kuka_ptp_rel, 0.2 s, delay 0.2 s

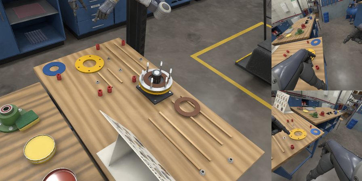R joints 49 76 -82 113 57 -66 67, 489 -77 193, -1 39 -92, 100 7 1, 72, tips 15 -12 123, 15 105 124, 6 44 74, -10 40 66, -21 38 60. L joints 50 65 -74 117 49 -79 65, 480 99 194, 2 -36 -93, -100 -2 -2, 71, tips 15 12 123, 15 -104 124, 6 -44 74, -10 -40 66, -21 -39 60. Torso joints 622. Base. Camera 1532 1057 896, -61 -38 -70, -56 83 4

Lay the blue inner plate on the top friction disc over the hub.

SET_base({forward 1.2, left -11.7, turn_left 0.59})
